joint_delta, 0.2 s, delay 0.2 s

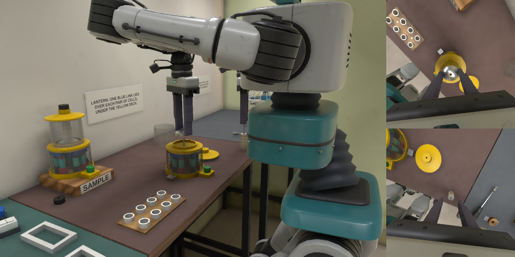R joints 115 82 -114 142 -87 88 -135, 277 -297 122, 0 0 -100, 25 -97 0, 47. L joints 104 14 -99 105 -78 81 -32, 373 1 142, 0 0 -100, 86 -50 0, 50. Torso joints 307. Base. Camera -83 740 367, 48 -84 -25, -87 -49 -2

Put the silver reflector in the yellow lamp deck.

L490499492502488491502490 B500500500
